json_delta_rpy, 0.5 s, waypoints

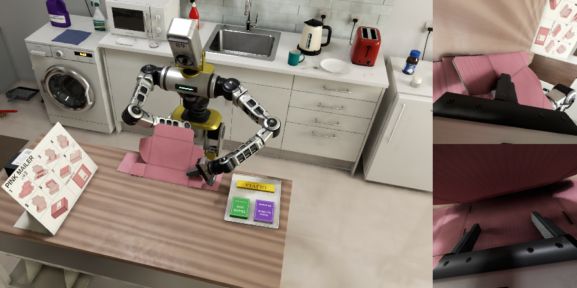R 374 22 17, 87 5 -49, 6 -100 0, 110. L 448 123 53, 3 -87 -49, -1 -49 87, 0. Base. Camera 1682 557 1373, -73 -18 -65, -26 96 3

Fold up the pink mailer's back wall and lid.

{"right": {"position": {"x": -1.2, "y": -1.6, "z": -12.5}, "rotation": {"roll": -0.1, "pitch": 2.5, "yaw": 0.0}}, "left": {"position": {"x": 20.0, "y": 2.1, "z": 8.0}, "rotation": {"roll": -9.8, "pitch": 1.0, "yaw": -5.9}, "grip": 0.01}}
